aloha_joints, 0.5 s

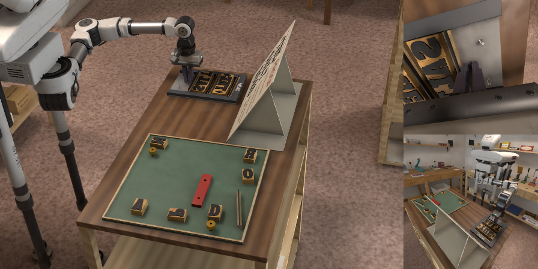R joints -103 94 86 98 85 94 95, 546 423 26, 0 0 -100, -100 1 0, 8. Torso joints 612. Base. Camera 1181 -1363 1226, -25 75 -61, 96 28 -5
[-1.804, 1.648, 1.493, 1.713, 1.483, 1.635, 1.663, 0.07, 0.612, 0.000, 0.000, 0.000]

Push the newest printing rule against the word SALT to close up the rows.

[-1.732, 1.651, 1.501, 1.649, 1.485, 1.633, 1.655, 0.08, 0.612, 0.000, 0.000, 0.000]
